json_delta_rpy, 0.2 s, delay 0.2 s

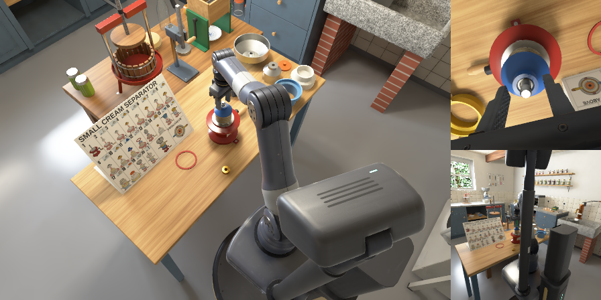R 527 -247 211, 0 1 -100, 1 100 1, 46. Base. Camera 17 348 1155, 33 -39 -86, -76 -65 1

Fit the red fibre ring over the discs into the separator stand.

{"arm": {"position": {"x": -3.1, "y": 28.5, "z": 12.3}}}
